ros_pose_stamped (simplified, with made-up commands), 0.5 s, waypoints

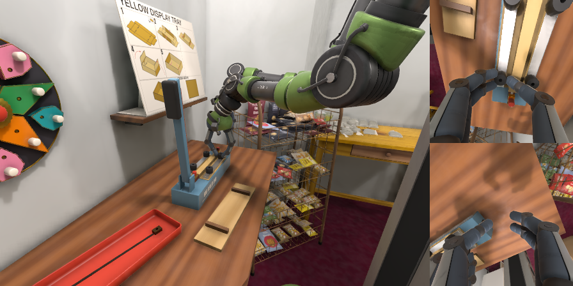R 529 -252 117, 0 0 -100, -48 -88 0, 29, tips 0 -23 145, 12 22 147, -12 22 147. L 488 -97 85, -7 0 -100, 100 3 -7, 14, tips 0 16 145, 12 -15 146, -12 -14 146. Base. Camera 274 569 382, 31 -88 -35, -94 -34 2
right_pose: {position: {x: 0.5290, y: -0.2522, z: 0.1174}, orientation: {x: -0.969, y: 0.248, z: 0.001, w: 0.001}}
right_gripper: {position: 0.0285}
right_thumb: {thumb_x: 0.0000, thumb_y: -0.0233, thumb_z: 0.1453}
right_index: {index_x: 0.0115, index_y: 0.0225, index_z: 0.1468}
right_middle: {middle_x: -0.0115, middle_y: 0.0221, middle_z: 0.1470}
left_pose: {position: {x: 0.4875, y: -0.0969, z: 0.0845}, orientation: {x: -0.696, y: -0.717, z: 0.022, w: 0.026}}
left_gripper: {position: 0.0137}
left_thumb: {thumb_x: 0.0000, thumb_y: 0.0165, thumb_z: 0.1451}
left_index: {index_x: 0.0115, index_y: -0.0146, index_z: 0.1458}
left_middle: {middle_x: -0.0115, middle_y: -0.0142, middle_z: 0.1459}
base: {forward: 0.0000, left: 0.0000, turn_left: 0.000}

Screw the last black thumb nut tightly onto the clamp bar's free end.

right_pose: {position: {x: 0.5292, y: -0.2522, z: 0.1171}, orientation: {x: -0.969, y: 0.248, z: 0.003, w: 0.001}}
right_gripper: {position: 0.0284}
right_thumb: {thumb_x: 0.0000, thumb_y: -0.0231, thumb_z: 0.1452}
right_middle: {middle_x: -0.0115, middle_y: 0.0222, middle_z: 0.1470}
left_pose: {position: {x: 0.4887, y: -0.0981, z: 0.0858}, orientation: {x: -0.825, y: -0.565, z: 0.012, w: 0.022}}
left_gripper: {position: 0.0004}
left_thumb: {thumb_x: 0.0000, thumb_y: 0.0062, thumb_z: 0.1410}
left_index: {index_x: 0.0115, index_y: -0.0075, index_z: 0.1432}
left_middle: {middle_x: -0.0115, middle_y: -0.0077, middle_z: 0.1437}
base: {forward: 0.0001, left: 0.0005, turn_left: 0.000}
